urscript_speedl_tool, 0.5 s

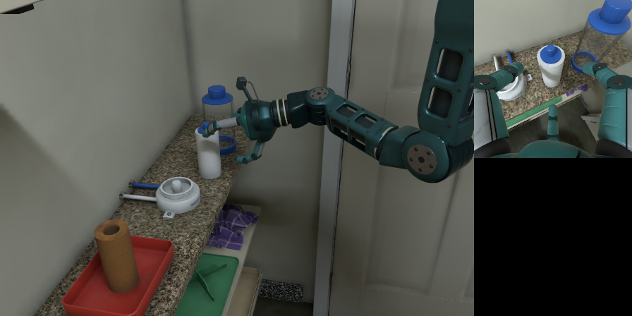R -41 480 938, -63 58 51, 77 41 49, 107, tips 0 -62 152, 54 31 153, -53 31 153. Base. Camera 608, -2 50 87, 100 5 0

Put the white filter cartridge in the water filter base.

speedl(in_tool([0.003, -0.010, 0.102, 0.00, 0.00, 0.00]), a=5)
rq_move(71)
set_thumb([0.000, 0.000, 0.000])
set_index([0.000, 0.000, 0.000])
set_middle([0.000, 0.000, 0.000])
set_base([0.000, 0.000, 0.000])
